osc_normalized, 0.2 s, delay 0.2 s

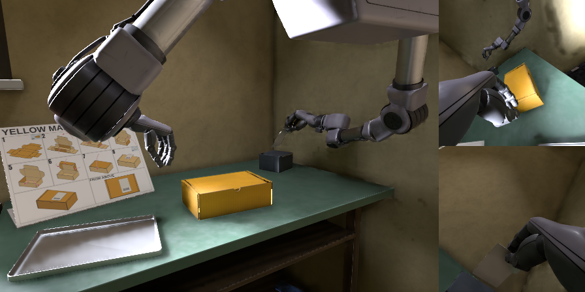R 611 -345 965, 77 27 -57, 54 20 82, 0, tips 15 41 124, 21 51 126, 5 52 126, -11 47 120, -28 48 110. L 360 287 941, 2 -14 -99, -17 98 -14, 5, tips 15 -37 124, 21 -56 125, 5 -57 125, -12 -57 122, -30 -58 109. Base. Camera -382 490 1109, 88 -44 -17, -45 -89 -3

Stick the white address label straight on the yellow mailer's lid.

[0.000, 0.000, 0.000, 0.000, 0.000, 0.000, 1.00, 0.000, 0.000, 0.000, 0.000, 0.000, 0.000, 0.000, 0.000, 0.000, 0.000, 0.000, 0.000, 0.000, 0.000, 0.000, 0.000, 0.000, 0.000, 0.000, 0.000, 0.000, 0.91, 0.000, 0.000, 0.000, 0.000, 0.000, 0.000, 0.000, 0.000, 0.000, 0.000, 0.000, 0.000, 0.000, 0.000, 0.000, -0.036, 0.127, -0.047]
